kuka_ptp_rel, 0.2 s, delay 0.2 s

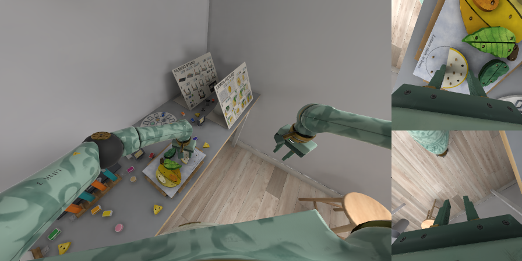R joints 48 82 -64 120 102 -92 135, 334 -399 192, 0 -1 -100, 93 36 -1, 32. L joints 69 -2 -105 51 100 -76 55, 476 -4 40, 0 1 -100, 43 90 1, 49. Torso joints 435. Base. Head -8 50. Camera 113 -11 668, 64 -9 -77, -14 -99 0

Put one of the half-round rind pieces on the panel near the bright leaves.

L: PTP_REL {A1 -0.42, A2 -0.48, A3 0.12, A4 -1.26, A5 -0.09, A6 0.27, A7 -0.81}
L: GRIP(37.0)
